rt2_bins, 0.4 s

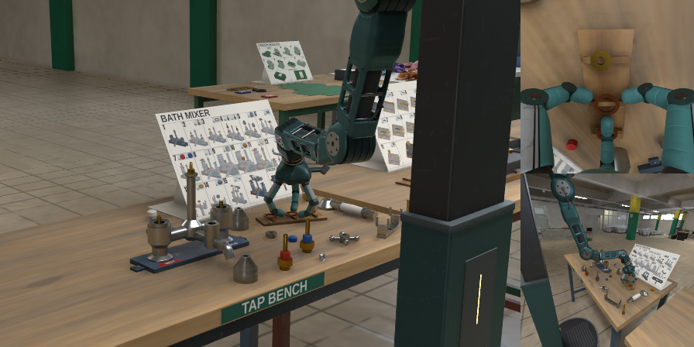R 465 -167 872, 0 0 -100, -58 82 0, 44, tips 0 -31 136, 26 15 136, -26 15 136. Base. Camera -868 1291 1465, 69 -69 -24, -71 -71 1

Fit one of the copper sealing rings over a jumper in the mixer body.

0 128 128 128 128 128 128 203 128 131 128 125 127 128 131 126 128 128 128 128
